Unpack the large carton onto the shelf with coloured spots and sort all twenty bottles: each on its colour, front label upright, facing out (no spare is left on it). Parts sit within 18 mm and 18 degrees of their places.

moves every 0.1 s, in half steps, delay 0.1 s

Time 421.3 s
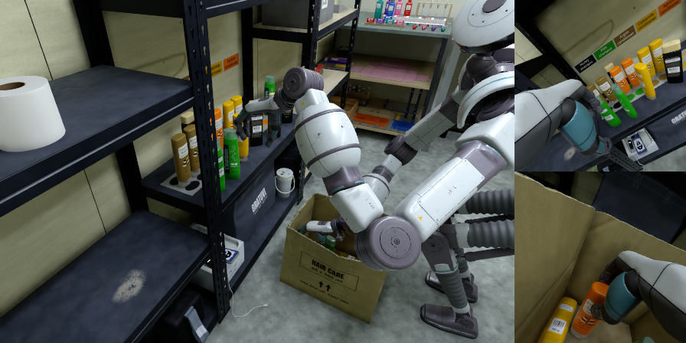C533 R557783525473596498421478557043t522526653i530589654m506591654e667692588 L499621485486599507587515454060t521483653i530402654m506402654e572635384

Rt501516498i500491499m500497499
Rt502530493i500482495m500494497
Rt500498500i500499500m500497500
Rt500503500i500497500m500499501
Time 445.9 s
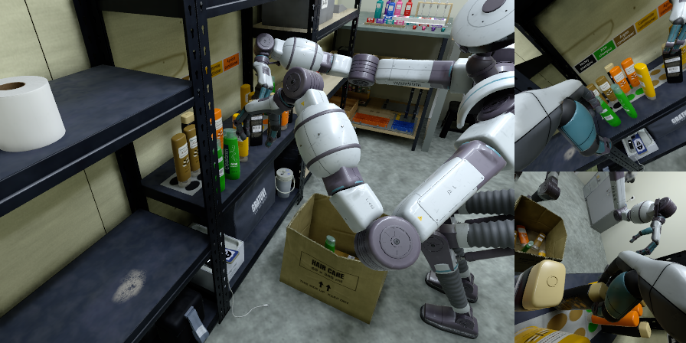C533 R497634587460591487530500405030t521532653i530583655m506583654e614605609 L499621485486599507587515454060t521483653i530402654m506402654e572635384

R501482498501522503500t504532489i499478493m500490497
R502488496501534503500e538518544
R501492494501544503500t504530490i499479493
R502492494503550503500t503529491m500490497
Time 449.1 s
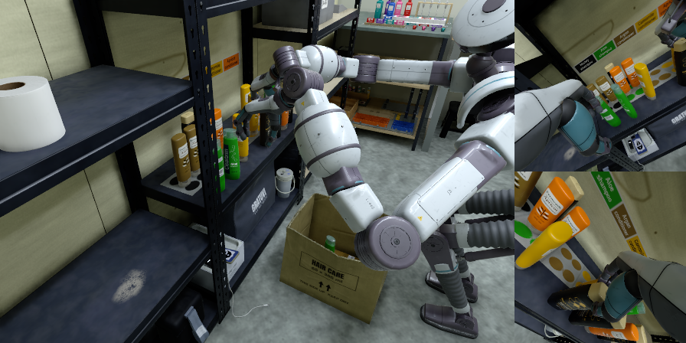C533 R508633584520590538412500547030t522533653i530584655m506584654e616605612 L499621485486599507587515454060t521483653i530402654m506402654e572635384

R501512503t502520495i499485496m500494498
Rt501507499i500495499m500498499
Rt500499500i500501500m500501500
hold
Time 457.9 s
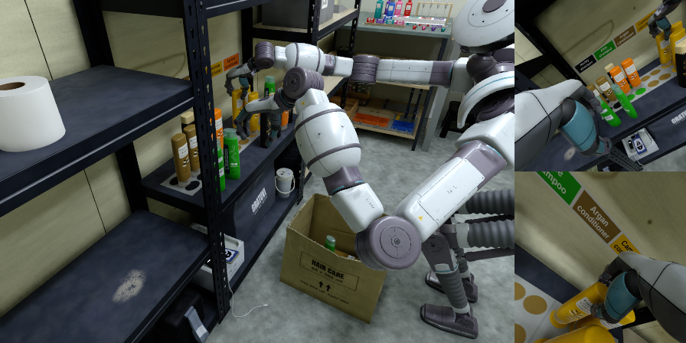C533 R476636622495596527413483546035t522529653i530585655m506584654e615605611 L499621485486599507587515454060t521483653i530402654m506402654e572635384

Rm500501500
Rt500497500i500503500m500503500
R500502500t500495500i500506500m500507500
Rt500496500m500505500
Rt500499500i500502500
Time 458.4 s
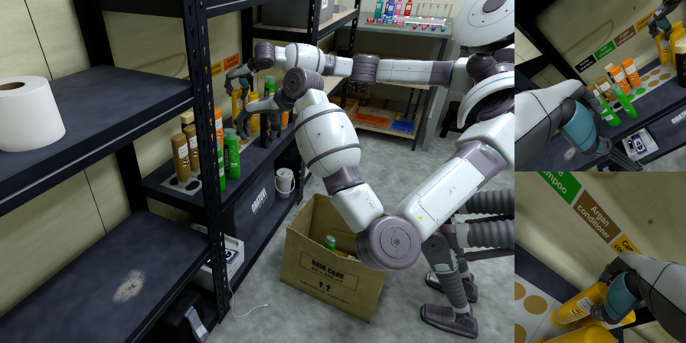C533 R475636622495596527413483546042t522526653i530589655m506588654e615605611 L499621485486599507587515454060t521483653i530402654m506402654e572635384

R500496500m500501500 L497500501497500501500
R500480500t500498500i500502500m500503500 L489500506493500501500
R500460500t500498500 L476502511487502505500t500499500i500501500m500501500
R502452501 L456504520476504509500t500496500i500502500
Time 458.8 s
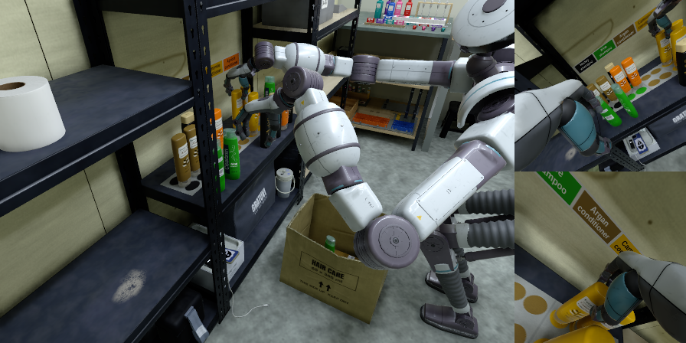C533 R475635622495596527413483546047t522524653i530591655m506592654e614605611 L498621486486599505587515454060t521483653i530402654m506402654e571635385

R510456502 L441506527467506512500t500499500i500501500
R537464505497500497500 L425508538458508517500t500499500i500501500
R566468509493500495500e545498556 L414508544450510520500t501491499i500506499m500503499
R597472507489498495500e570508580 L414506544449510522500t500499500i500501500m500501500
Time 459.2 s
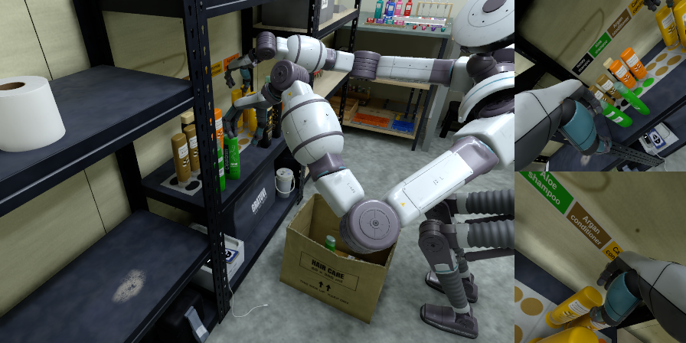C533 R479626622496596526413484546051t521522653i530594655m506594654e616601613 L486622490478596485584511447058t521481653i530403654m506403654e563631397

R617476502486496496500e586518589 L419504541451512523500t500497500i500503500m500504500
R630478491488494497500e593524588 L433506534458510521500t500499501i500502501m500504501
R631480478490494498500e593524577 L445506527469508517500
R632488467491494501500e593524568 L462504517479506513500t500493499i500505499m500501499
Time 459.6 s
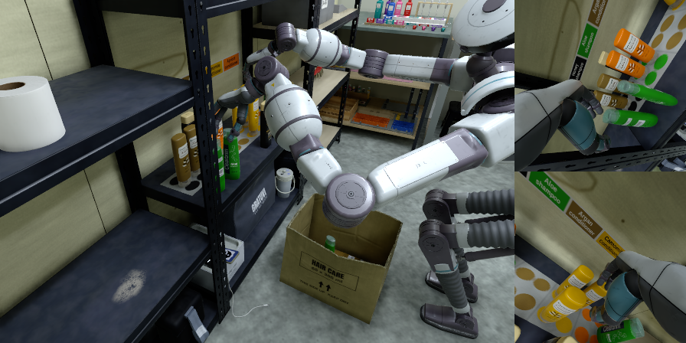C533 R501620622496598519411488544051t521522653i530594655m506594654e632605631 L469623497463582456579502439050t522477653i530407654m506406654e554626412

R630500460491496501500e592528559 L478502510488506508500t499500500i500501500m500501500
R628526461492496499500e589534551 L489500504494504504500t500501500
R619548466491498496500e587538542
R603566477490500493500e578542531 L500502500499500502500
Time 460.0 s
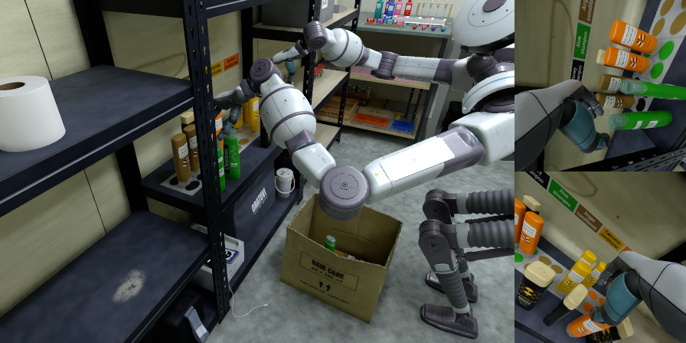C533 R527620615493599515410488542051t521522653i530594655m506594654e652611644 L463623499457575449577500436045t521474653i530409655m506408654e553624416

R587570485491500492500e570536525
R580582491491500490500e567536520
R580592495491502490500e573538518
R581602498489504489500e578538516
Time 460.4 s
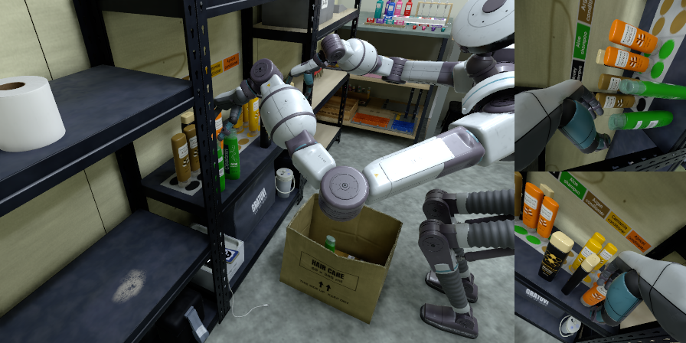C533 R547634611497600509409493542051t521522653i530594655m506594654e668619650 L463623499457574449577500436046t522475653i530409655m506409655e553624416

R581608500489504489500e579538514
R578610501489504489500e578534512
R575614502489502489500e577532507
R572614505489502489500e576530504
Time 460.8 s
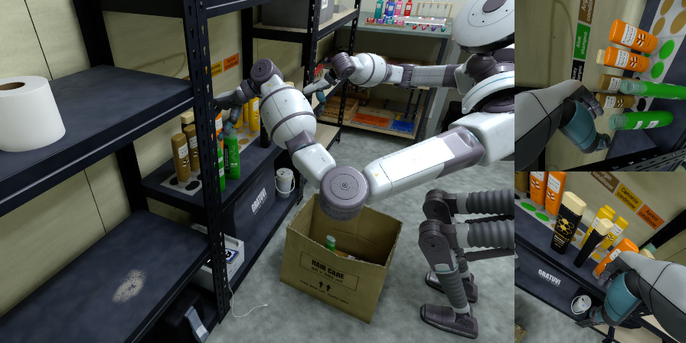C533 R564656611504600503410502544051t521522653i530594655m506594654e684627653 L463623499457574449577501436046t522475653i530409655m506409655e553624416

R567612507489504489500e571526502
R559600506491504490500e558522501
R546582504492502492500e548516499
R532556503e533510499
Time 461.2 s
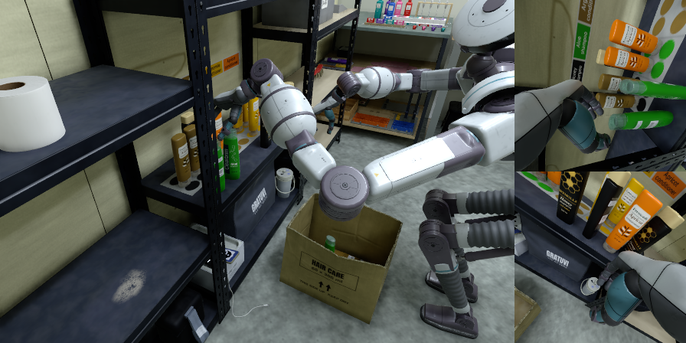C533 R578679611511599496412512546051t521522653i530594655m506594654e699632653 L463623499457574449577501436046t522475653i530409655m506409655e553624416

R518534503499502497500
R508516501
hold
hold
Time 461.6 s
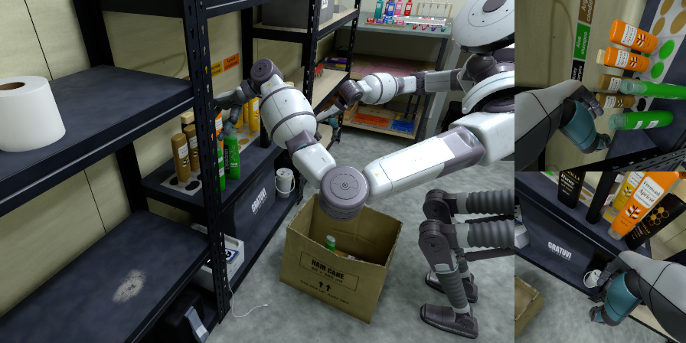C533 R583687612513599494413515547051t521522653i530594655m506594654e703634653 L463623499457574449577501436046t522475653i530409655m506409655e553624416

hold
L500526500500498500500
L499552502
L499562502
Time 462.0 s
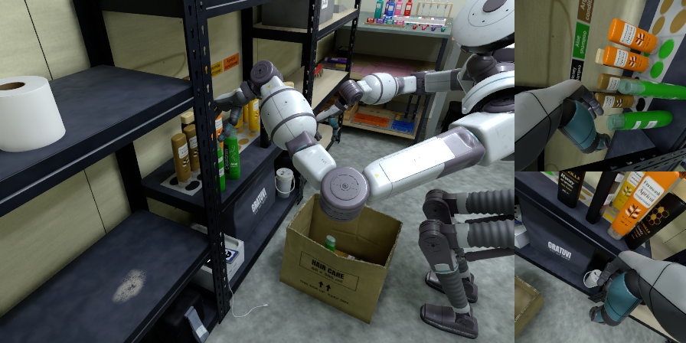C533 R583687612513599494413515547051t521522653i530594655m506594654e703634653 L464626499457574448577500437046t522475653i530409655m506409655e553625416

R500500500 L500552500t500498500i500502500m500502500
L500540500t500495500i500505500m500505500
L500530500t500493499i500505499m500502499
L500516500t499500500i500502500m500501500
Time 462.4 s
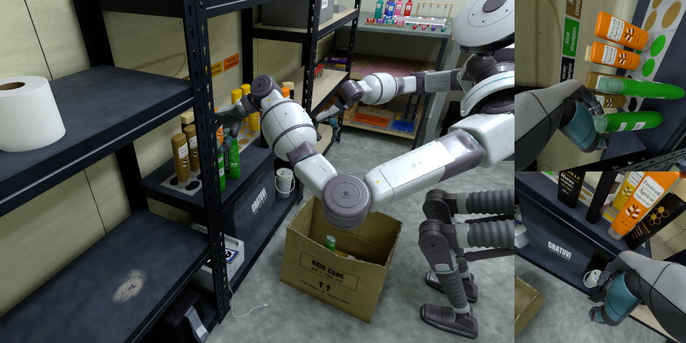C533 R583687612513599494413515547051t521522653i530594655m506594654e703634653 L463637499457574448578500437040t522472653i530412655m506412654e555630415

Lt500499500i500503500m500503500
Lt500496500i500506500m500507500
Lt500491500i500505500m500510500
Lt500491500i500505500m500505500
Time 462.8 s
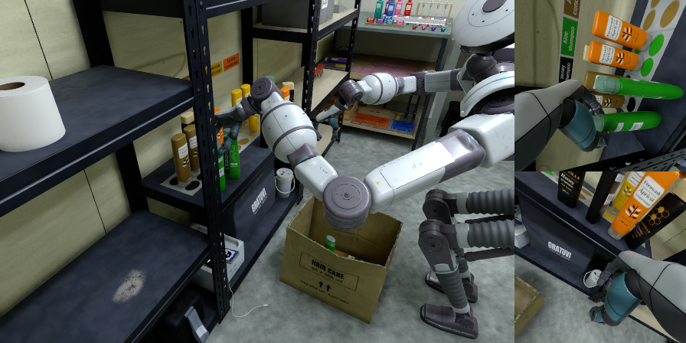C533 R583687612513599494413515547051t521522653i530594655m506594654e703634653 L463638499457574448577501437031t522468653i529417655m506416654e556631414

Lt500502500i500499500m500504500
Lt501492498i500507498m500503499
Lt502479493i500515495m500507497
Lt503466488i500522493m500510496
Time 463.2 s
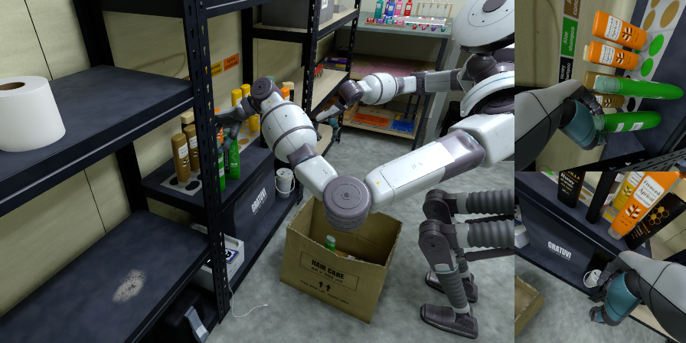C533 R583687612513599494413515547051t521522653i530594655m506594654e703634653 L463638499457574448577501437026t522466653i530419654m506420654e556631414

L500498500i500521493m500510496
L500488500i500522493m500511496
L499476502498504499500
L499474508496516498500m501511496
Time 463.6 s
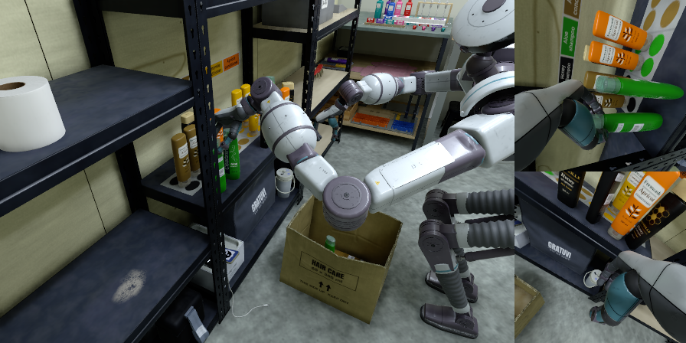C533 R583688612513599494413515547051t521522653i530594655m506594654e703634653 L463637499457574448577500437023t522464652i531420654m505420654e556631414

L496478514494528498500e497480488
L495484522491540496500e498478480
L493486527491550496500t503470490i498520493
L492492534491556496500
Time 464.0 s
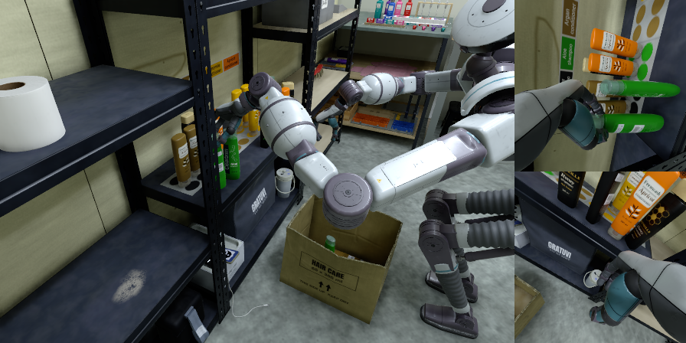C533 R583687612513599494413515547051t521522653i530594655m506594654e703634653 L462633503448572455561495421023t522464652i531420654m506420654e555627412

L489492535492560499500t503472490i499519493m500510496
L489492541494560499500
L487494545497558501500
L489494552502554501500t503472491i499519494
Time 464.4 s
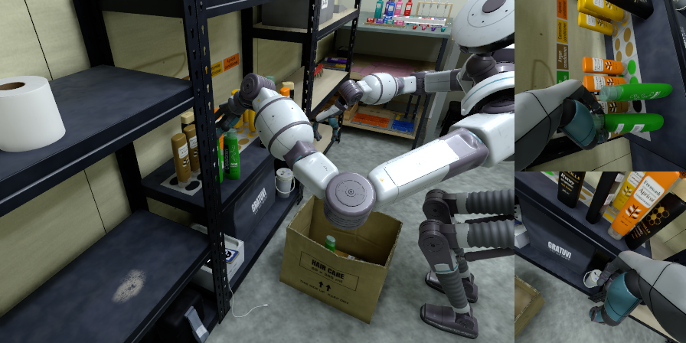C533 R583687612513599494413515547051t521522653i530594655m506594654e703634653 L459632511434571475525489404023t522464653i530420654m506420654e555625409

L490496554506552501500
L496498559509552499500
L505498559510552498500
L519498556509552495500e493500527
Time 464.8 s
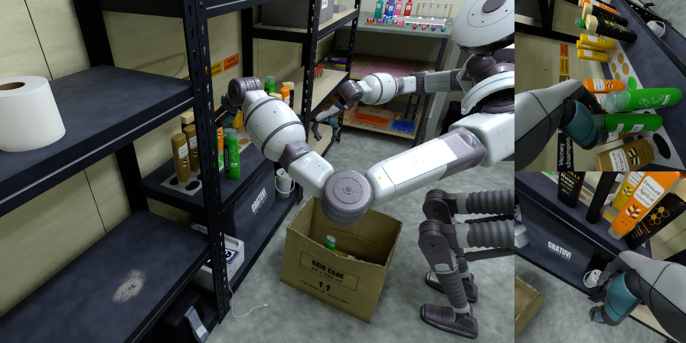C533 R583687612513599494413515547051t521522653i530594655m506594654e703634653 L457632524430571503488493401023t522464653i530420655m506420654e554625412

L534498554507554494500t502474491i499519494e492500529
L548496546504554495500
L558496538500556496500
L570496534497558497500
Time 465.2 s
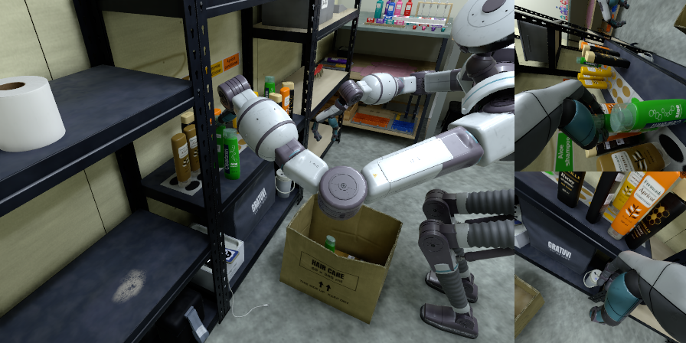C533 R583688612513599494413515547051t521522653i530594655m506594654e703634653 L465632535439573531452497412023t522464653i529420655m506420654e553625418

L577498533497562497500
L580502532497564497500
L577506533497564497500
L564510534499558497500e490494554
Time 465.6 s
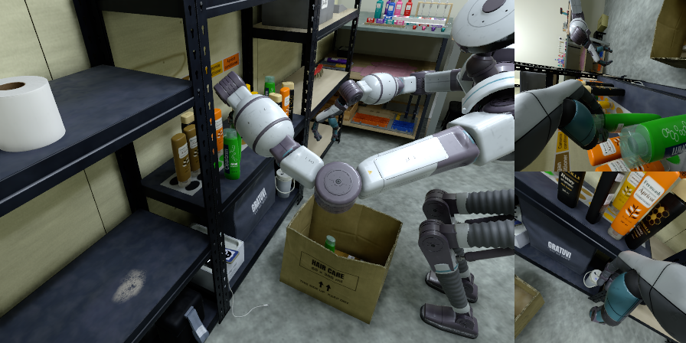C533 R583687612513599494413515547051t521522653i530594655m506594654e703634653 L482632543459574553419497441023t522464653i529420655m506420654e551626425

L548512531500548496500e491492553
L529512523500532496500
L517508516500520496500
L506504507
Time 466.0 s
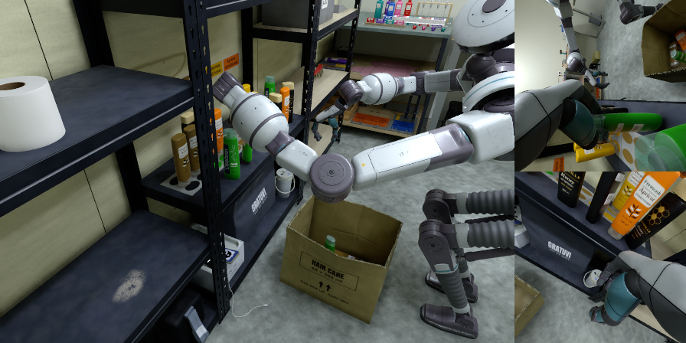C533 R583688612513599494413515547051t521522653i530594655m506594654e703634653 L491635549478574563405499468023t522464653i529420655m506420654e549626435

L504500502
L503498499500500500500
Lt502475492i500518494
hold
